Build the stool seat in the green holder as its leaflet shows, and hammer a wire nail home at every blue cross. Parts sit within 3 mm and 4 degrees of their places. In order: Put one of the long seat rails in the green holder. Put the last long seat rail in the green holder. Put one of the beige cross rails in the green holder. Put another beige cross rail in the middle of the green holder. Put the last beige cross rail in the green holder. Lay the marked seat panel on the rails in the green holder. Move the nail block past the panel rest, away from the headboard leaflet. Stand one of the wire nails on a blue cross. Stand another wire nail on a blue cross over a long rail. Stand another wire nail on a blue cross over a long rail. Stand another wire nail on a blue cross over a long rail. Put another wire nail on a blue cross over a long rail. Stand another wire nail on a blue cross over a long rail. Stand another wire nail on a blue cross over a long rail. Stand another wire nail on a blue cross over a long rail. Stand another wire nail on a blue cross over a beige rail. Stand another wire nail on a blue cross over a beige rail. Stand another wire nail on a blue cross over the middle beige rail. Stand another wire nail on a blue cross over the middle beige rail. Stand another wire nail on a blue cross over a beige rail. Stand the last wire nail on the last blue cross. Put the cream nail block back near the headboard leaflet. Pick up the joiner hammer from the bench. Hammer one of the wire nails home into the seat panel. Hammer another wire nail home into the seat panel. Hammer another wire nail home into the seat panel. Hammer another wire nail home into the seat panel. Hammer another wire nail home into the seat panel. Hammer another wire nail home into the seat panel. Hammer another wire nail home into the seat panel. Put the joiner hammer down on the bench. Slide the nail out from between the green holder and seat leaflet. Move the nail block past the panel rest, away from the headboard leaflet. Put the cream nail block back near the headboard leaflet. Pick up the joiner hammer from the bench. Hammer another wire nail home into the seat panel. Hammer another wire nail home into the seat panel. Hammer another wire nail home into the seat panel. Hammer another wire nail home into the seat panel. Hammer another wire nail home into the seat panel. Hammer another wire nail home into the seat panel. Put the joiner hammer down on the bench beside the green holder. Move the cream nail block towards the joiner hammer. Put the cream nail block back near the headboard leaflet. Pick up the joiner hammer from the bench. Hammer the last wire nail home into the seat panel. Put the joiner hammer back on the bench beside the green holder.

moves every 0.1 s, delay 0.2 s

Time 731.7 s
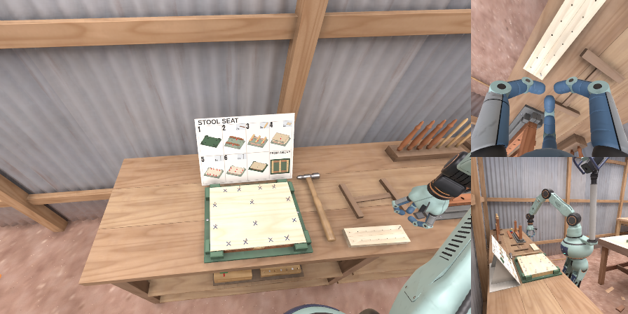C548 R650663334500600500486500599017t500484632i514508633m486508633e601537295 E495548

R500533501500500499500
R499523501
R499512500
hold
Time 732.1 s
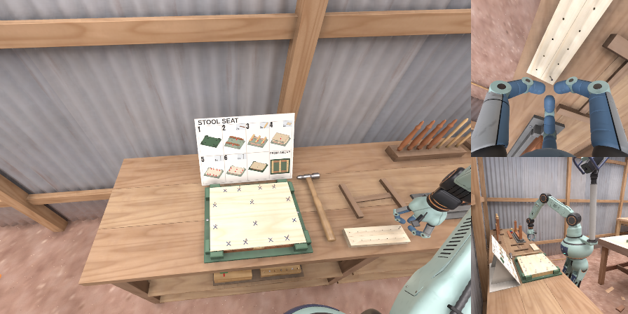C548 R655677332500600500493500600017t500484632i514508633m486508633e610547297 E495548

hold
hold
hold
R500506501
R499512501
